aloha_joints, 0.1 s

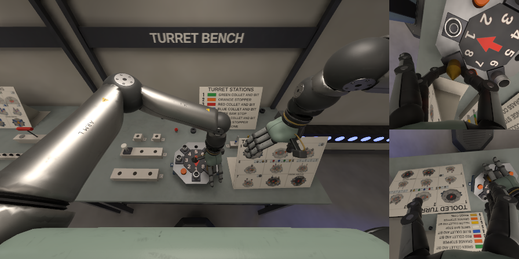R joints 141 56 -123 138 -77 25 77, 372 -265 354, 0 0 -100, 0 100 0, 126, tips 0 -75 145, 23 74 147, 0 74 147, -23 74 147. L joints 93 -4 -113 94 -67 5 24, 407 -79 131, -5 1 -100, 96 28 -5, 20, tips 0 19 144, 23 -87 142, 0 -19 146, -23 -78 145. Torso joints 850. Base. Head 0 50. Camera 132 -2 752, 64 0 -77, 0 -100 0
[1.632, -0.075, -1.972, 1.643, -1.163, 0.084, 0.425, 0.16, 0.000, 0.019, 0.144, 0.023, -0.087, 0.142, 0.000, -0.019, 0.146, -0.023, -0.078, 0.145, 2.457, 0.977, -2.154, 2.411, -1.351, 0.441, 1.342, 1.00, 0.000, -0.075, 0.145, 0.023, 0.074, 0.147, 0.000, 0.074, 0.147, -0.023, 0.074, 0.147, 0.850, 0.000, 0.000, 0.000, 0.000, 0.873]

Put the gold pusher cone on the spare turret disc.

[1.625, -0.076, -1.977, 1.640, -1.159, 0.077, 0.422, 0.04, 0.000, -0.012, 0.127, 0.023, -0.089, 0.140, 0.000, 0.028, 0.114, -0.023, -0.078, 0.145, 2.457, 0.977, -2.154, 2.412, -1.351, 0.441, 1.342, 1.00, 0.000, -0.075, 0.145, 0.023, 0.074, 0.147, 0.000, 0.074, 0.147, -0.023, 0.074, 0.147, 0.850, 0.000, 0.000, 0.000, 0.001, 0.871]
